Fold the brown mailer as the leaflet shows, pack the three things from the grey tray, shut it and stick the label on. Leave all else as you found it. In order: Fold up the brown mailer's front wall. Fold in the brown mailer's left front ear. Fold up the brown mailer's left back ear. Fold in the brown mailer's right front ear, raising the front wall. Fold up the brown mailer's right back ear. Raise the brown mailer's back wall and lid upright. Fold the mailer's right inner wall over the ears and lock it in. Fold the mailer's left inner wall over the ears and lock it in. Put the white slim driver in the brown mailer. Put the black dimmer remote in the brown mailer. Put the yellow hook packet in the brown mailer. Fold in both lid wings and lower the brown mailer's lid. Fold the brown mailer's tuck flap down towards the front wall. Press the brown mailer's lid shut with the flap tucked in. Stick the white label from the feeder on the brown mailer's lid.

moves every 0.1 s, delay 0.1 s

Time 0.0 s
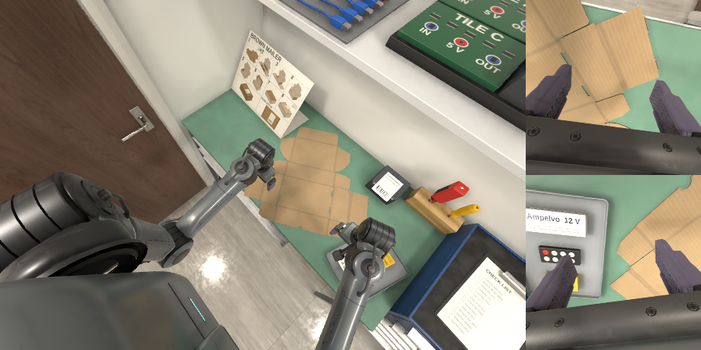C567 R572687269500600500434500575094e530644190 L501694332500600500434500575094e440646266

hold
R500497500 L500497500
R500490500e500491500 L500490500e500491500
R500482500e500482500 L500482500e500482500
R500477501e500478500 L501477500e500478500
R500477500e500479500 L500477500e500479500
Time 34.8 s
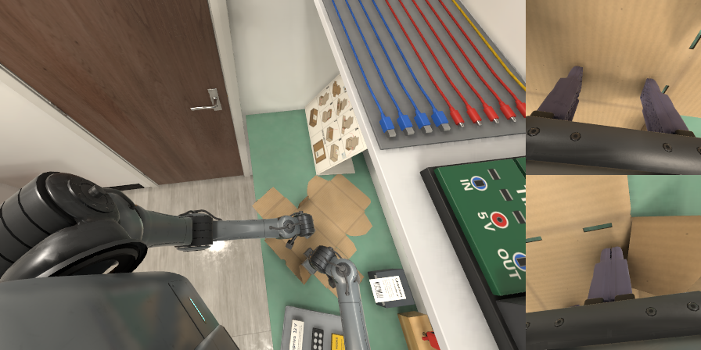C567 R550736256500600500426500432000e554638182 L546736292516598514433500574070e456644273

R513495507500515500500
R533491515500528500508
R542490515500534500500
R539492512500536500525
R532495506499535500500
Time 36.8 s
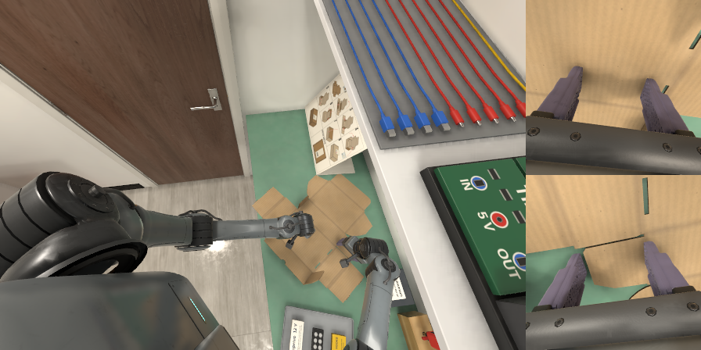C567 R591736267495600505433493574070e554634200 L546736292516598514433500574070e456644273

R493502506
R494500504501500501500
R494498504
R494495504 L496510499
R494491504
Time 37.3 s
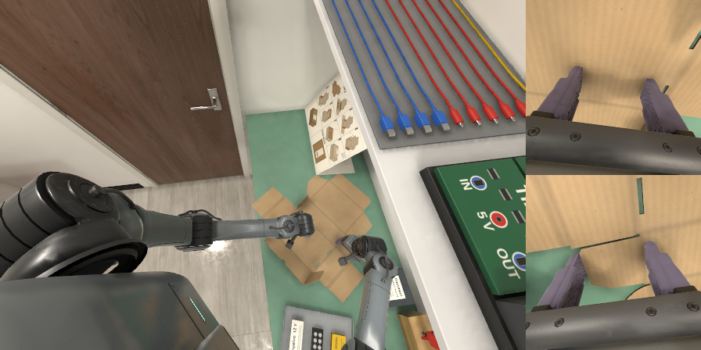C567 R590736267496600504433494574071e553634201 L546736292515598514433500574070e455644273

R493486505
R491483507
R489482510
R489484509
R498498500
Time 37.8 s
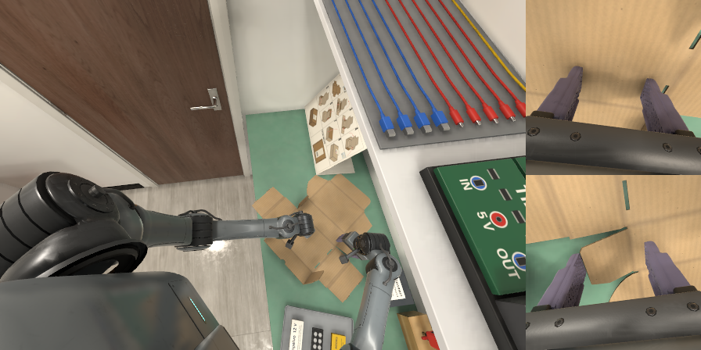C567 R589728269496600504433494574071e550636198 L546736292516598514433500574070e455644274

R508515489
R509523489
R504523494
R497516501
R494505505500500500490
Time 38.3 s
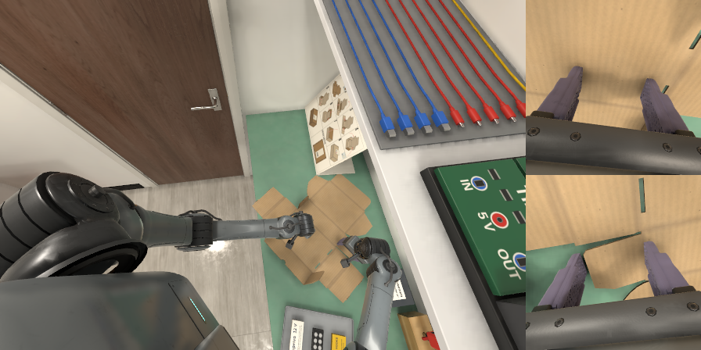C567 R591735267495600505433492574069e553635199 L546736292516598514433500574070e456644273

R494489505
R494476505500500500476
R490471510
R482474518501499500477
R477484523
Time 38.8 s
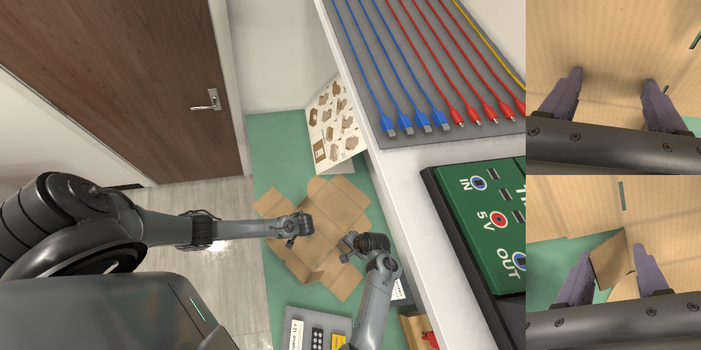C567 R587725271495600505433493574040e550637197 L546736292516598514433500574070e455644273

R475497524500500501495
R476509524501500502500
R480518520502500502497
R486521513503500502500
R490521509503500503500
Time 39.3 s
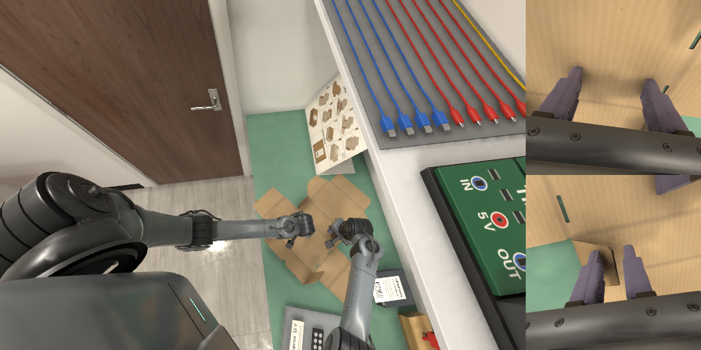C567 R576727283493600507433490573025e546635206 L546736292516598514433500574070e456644273

R494518505502500502500
R497513502
R498507500
R499503499
R501494497499500499500
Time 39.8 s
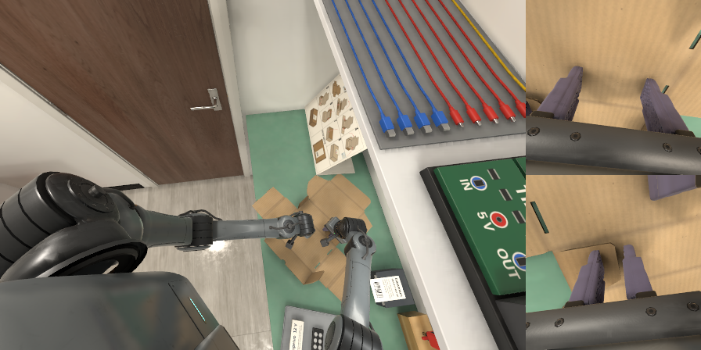C567 R573734286491599510433487573026e547631212 L546736292516598514433500574070e456644273

R504482494498500498504e500510483
R509476488497500498500
R516477484497500497500
R533489487497500497500
R547502494497500496490
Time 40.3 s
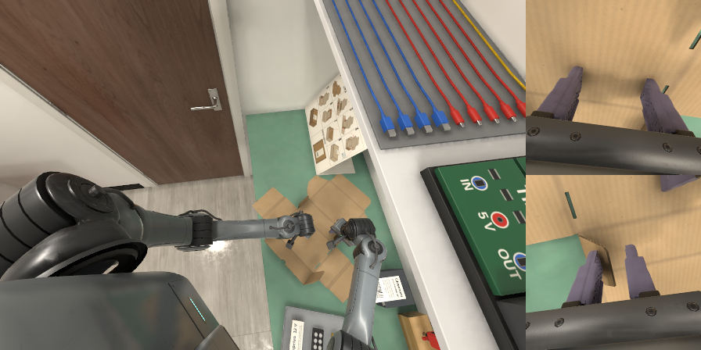C567 R579725281495600505432493573029e547635204 L546735292516598514433500574070e456644273

R546509509501500491500
R534514517506500488470
R518510513505500491500
hold
R500501500
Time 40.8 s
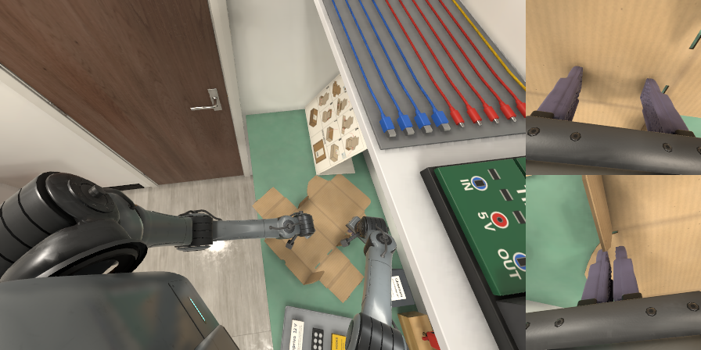C567 R598729285509599509432500574008e557625214 L546736292516598514433500574070e456644273

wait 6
R499501499
hold
hold
hold
R495502495
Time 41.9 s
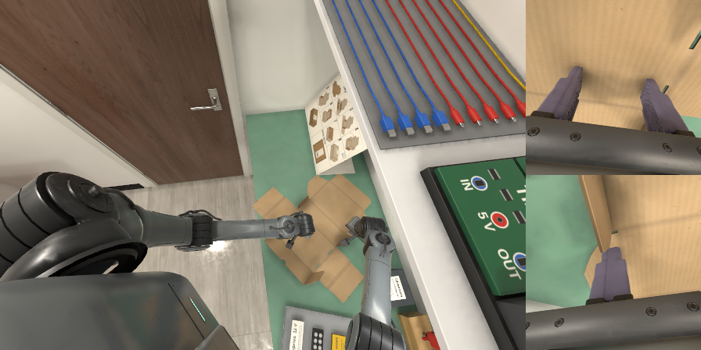C567 R598729285510599509432500574000e556625214 L546736292516598514433500574070e456644273

R491503491
R491500490501500499500
R491494493
R490491490501500498500
R488488488502500498500
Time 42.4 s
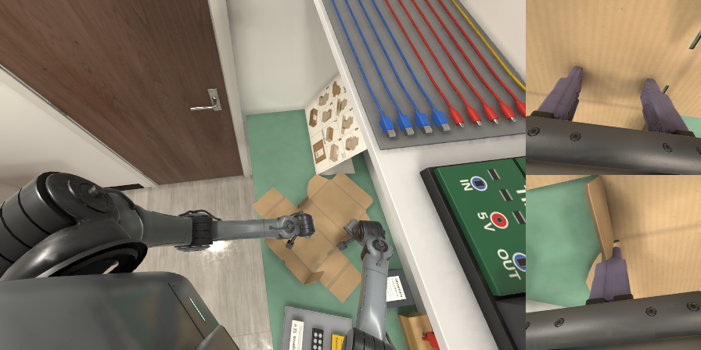C567 R595728283511599511432500574000e554632205 L546736292516598514433500574070e455644273

R485487485502500498500
R483488483502500497500
R481490482502500497500
R479493480502500498500
R477498478502500498500
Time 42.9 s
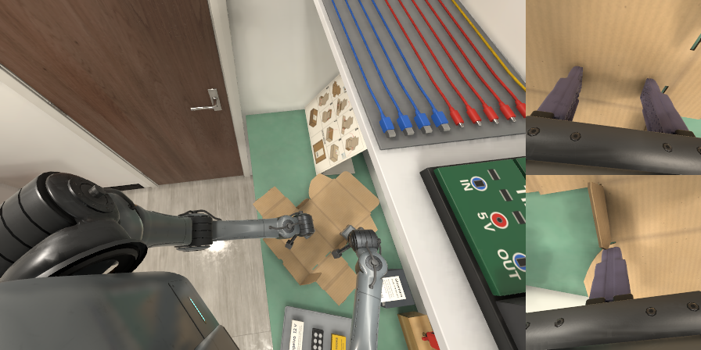C567 R589719277519597517432500574000e549640187 L546736292515598513433500575070e455644273

R476504477502500498500
R477509476501500498500
R478514477501500498500
R481518479500500499500
R484520482499500500500
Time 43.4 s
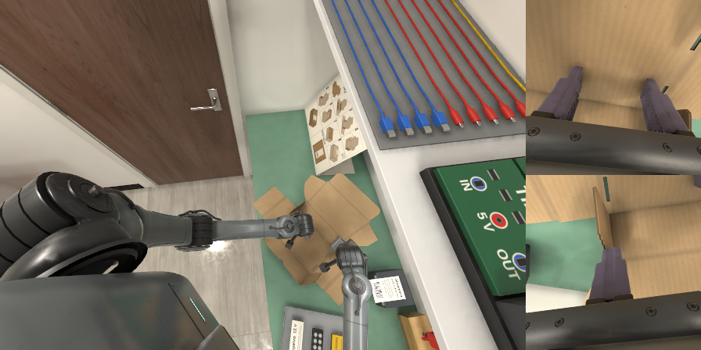C567 R578716268525594524432500574000e546642170 L546736292515598513433500575070e455644273

R492518489
R499515495500501500500
hold
hold
hold
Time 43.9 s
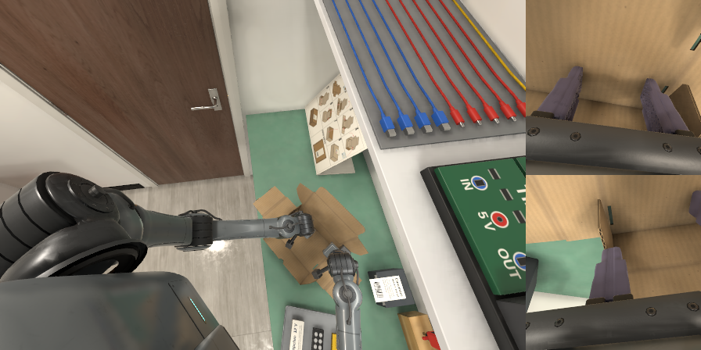C567 R573718264525594523432500573000e545642165 L546736292516598514433500575070e455644273

R501511497500503500500
R499510496500506500500 L497506499
R497512495 L498486499500501500500
R497513495 L498465498501506500500
R497509497 L496458499503516501500
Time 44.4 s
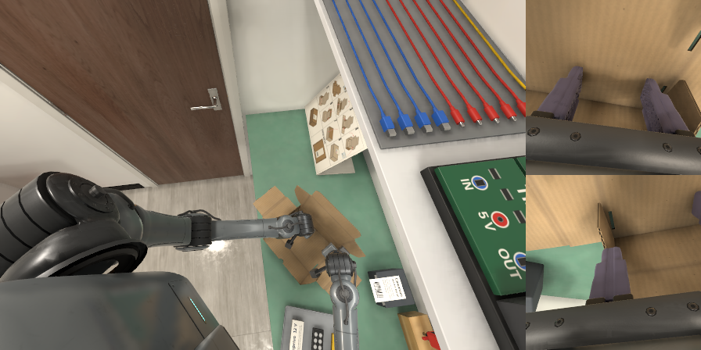C567 R572719263526594521436500577000e544642165 L545733292515598513434500575070e454644274

L489467497505526503500
L483474496507531503500
L479477495507533503500
L476481494508534504500
L474486492509534504500
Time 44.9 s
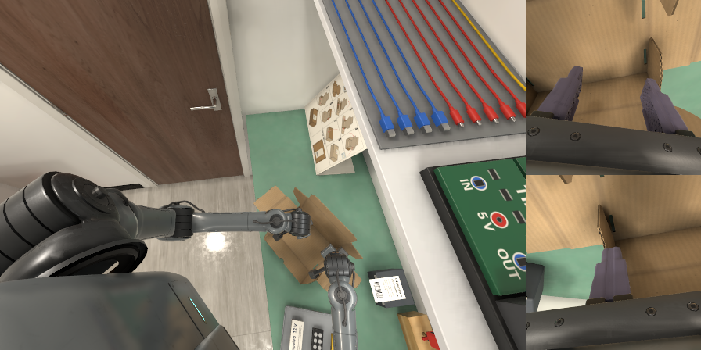C567 R572720263527594522436500577000e544642164 L540716291518597515470491595070e440645281

L471492489510533504500
L468495486510533504500
L466497487510533503500
L466501489510532503500
L464509495511531504500
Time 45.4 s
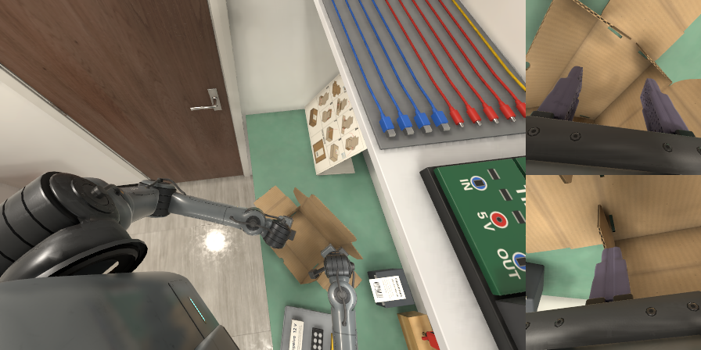C567 R572720263527594522436500577000e545642165 L524709284524595521540471587070e426638299

L464516501511529503500
L476519506507519502500
L494520506
L505515503499501501500
L507508504498500502500
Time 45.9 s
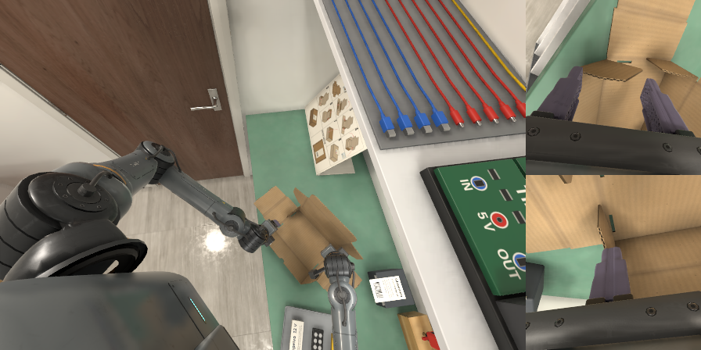C567 R572720263527594522436500577000e545642164 L511717286530592524571462559070e426627317

L509502507495500506500
L512497509492500509500
L516497515492499511500
L517500516491499512500e530520472
L517503516490499512500
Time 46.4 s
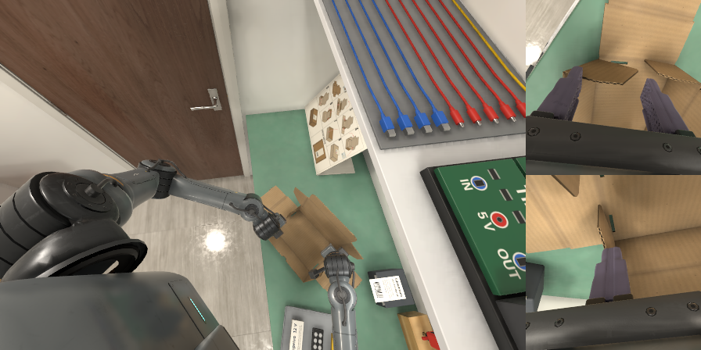C567 R572720263527594522436500577000e545642165 L517717290517597514576478561070e429635306

L518505516491499511500
L516507514493500508500
L514508512496500505500
L508508508497500504500
L503509503498500503500
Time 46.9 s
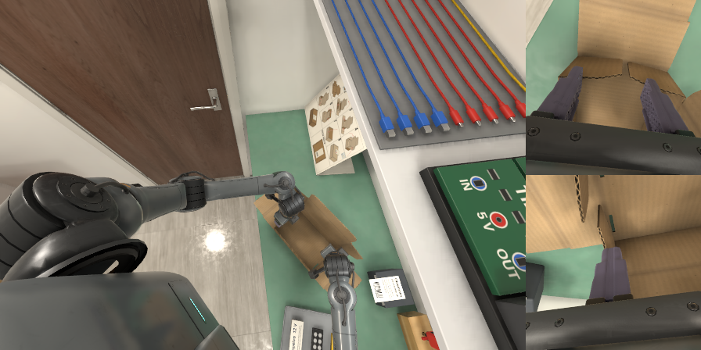C567 R572720262527594522436500577000e544642164 L527719298500600499577501563070e451638299

L501508501499499502503
L499508500499499501503
hold
L498508500500500501500
hold
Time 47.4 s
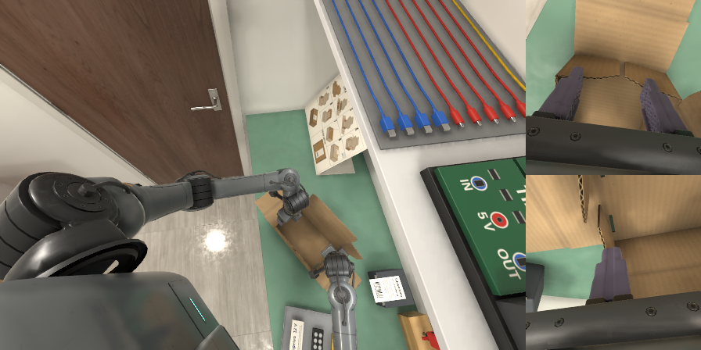C567 R572720263527594522436500577000e545642165 L528720299497600497577504563069e455637299

L499508500
hold
hold
R498496490497501504500
R498485480494502508500
R494490464491501512500
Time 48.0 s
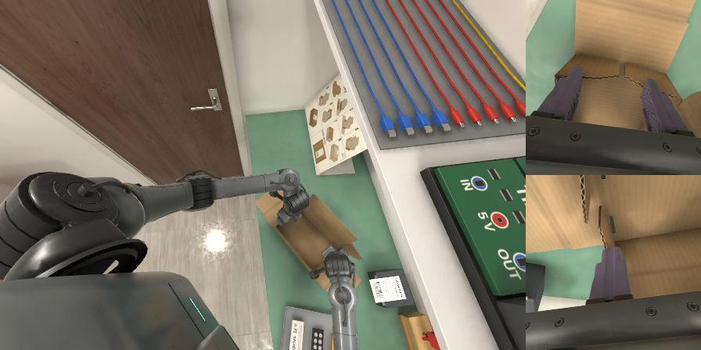C567 R572719261525595520437500577000e543643164 L528719299497600497577504563071e455637299

R486505451488500515500 L498508499
R477525457488500514500
R475537477490500511500
R484533499494500506500
R495521516
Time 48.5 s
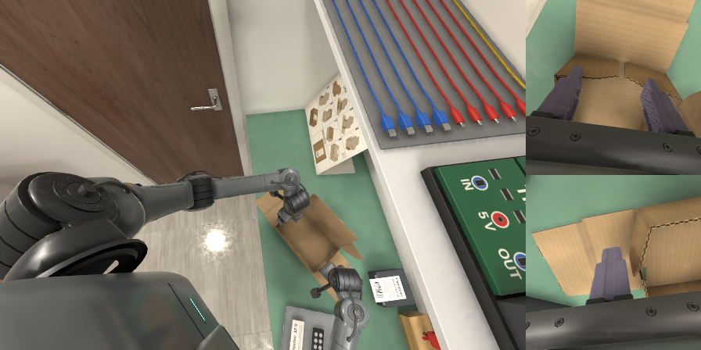C567 R564723243504600503437500578000e526646164 L528720299497600497577504563071e455637299

R497511523
R492505523
R484502521
R477500518
R476500510
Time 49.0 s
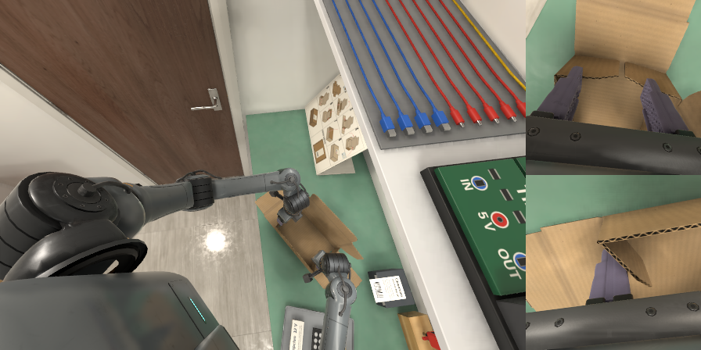C567 R558732253500600500437500578000e530646174 L528720299497600497577504563070e455637299

R478500502e497500498
R485500498500500501500e498500497
R492500498
hold
R499496498500500500510
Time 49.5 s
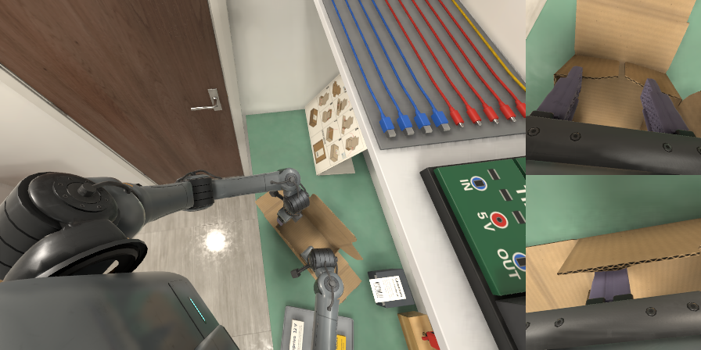C567 R549732256500600500437500578000e529646174 L528720299497600497578504563071e455637299

R508475497500500500508
R518455494500500500524
R525459489
R527474483500500499540
R531488479500500498538
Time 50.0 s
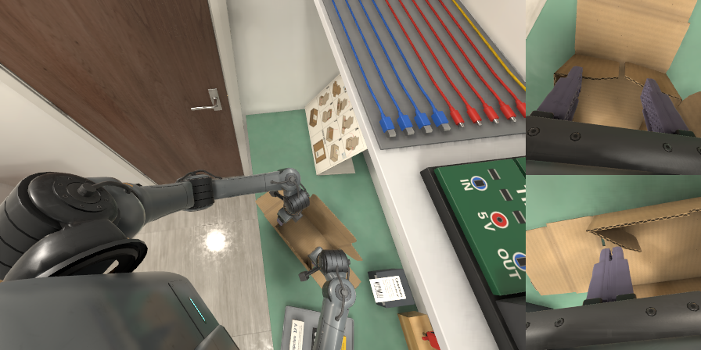C567 R555717253500600501437499578009e524646171 L528720299497600497578504563071e455637299

R534497478501500498540
R535502478501500498533
R534506477501500499520
R536515474502500503500
R537526471503500506500
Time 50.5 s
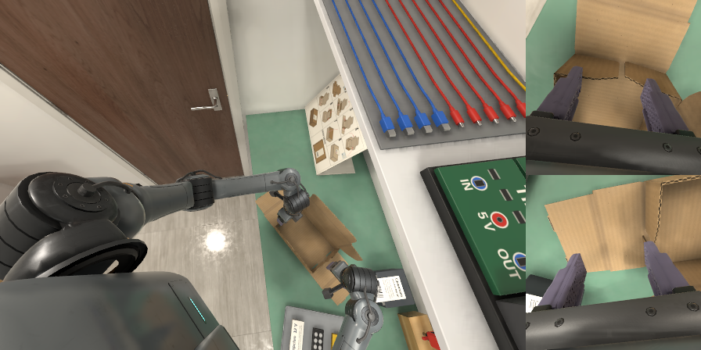C567 R571715243503600503437500578070e524646167 L528720299497600497578504563071e455637299

R526540479502500505500
R513548489501500503500
R505537495
R501519498500500500500
R500507499
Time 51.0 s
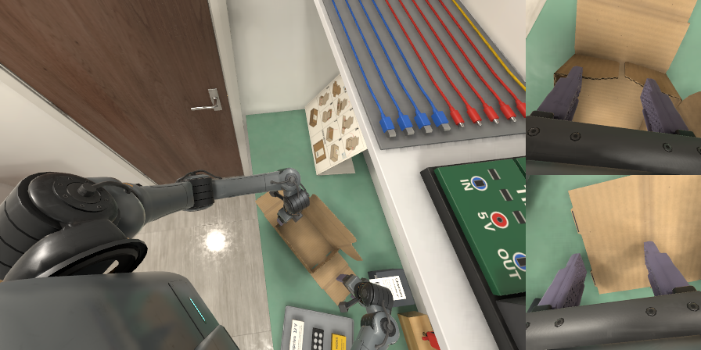C567 R585734232495600506438492578070e532645170 L528720299497600497578504563071e455637299

hold
hold
R497502500500501500500
R494502502500502500500
R492502504
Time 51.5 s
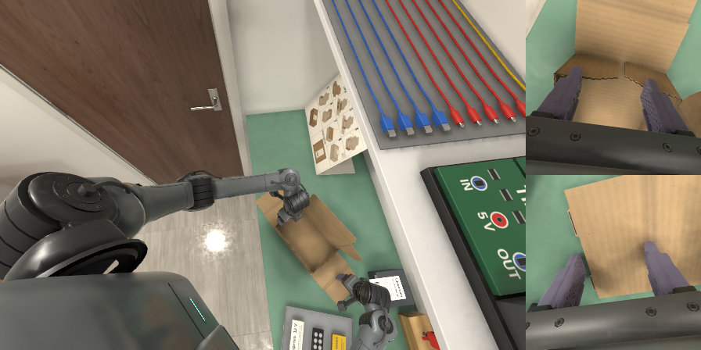C567 R585736233496600506438493578070e532645170 L528720299497600497577504563070e455637299

R492502505500501501500
R494498503
R494493503
R495486505
R494481507
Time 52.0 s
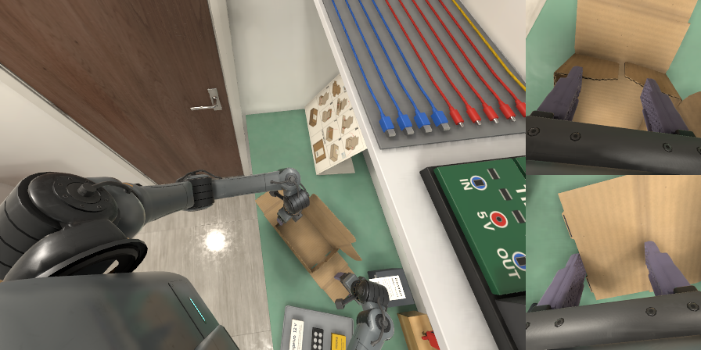C567 R583735234496600505440493579071e531645170 L528720300497600497577504563071e455637299

R491478511
R488478514
R486481517
R485485518
R484490519
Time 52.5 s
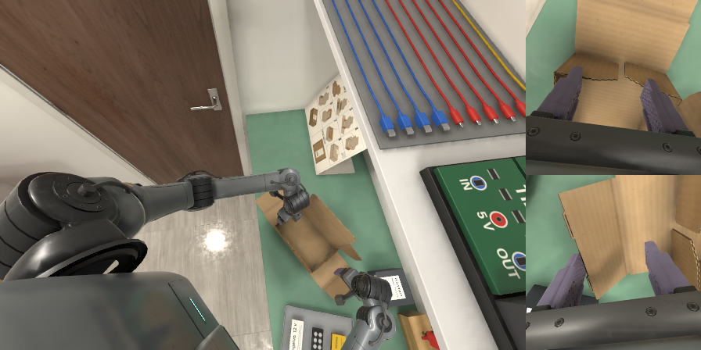C567 R579723238496600504440494580071e525646172 L528720300497600498577504563070e455637299

R487495515502499500479
R499498499503499494500
R511499482505500487460
R517498472506500486500e513493445
R517498471507500488460
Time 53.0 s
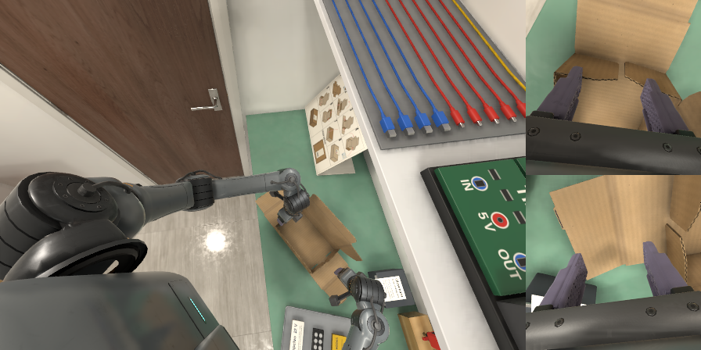C567 R580719237510599508439499579060e526646163 L528720299497600497577504563071e455637299

R517501473508500490460
R515506474508500490467
R512516478510500488500
R509526483511500486500
R506531490510500487500
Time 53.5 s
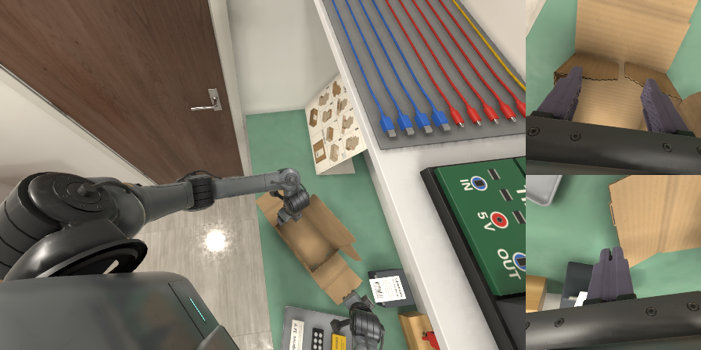C567 R588724224531592524439500579001e532639139 L528720299497600497577504563071e455637299

R504528498508500490500
R501518506504500494500
R499508509
R499502507
hold
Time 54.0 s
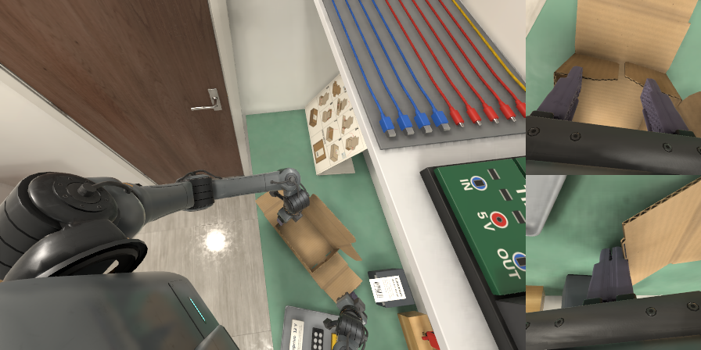C567 R590734224542585532439500579001e532639139 L528720299497600497577504563071e455637299

hold
R497496506501500500506
R497491511501501500509
R496487513
R495481515500500501527
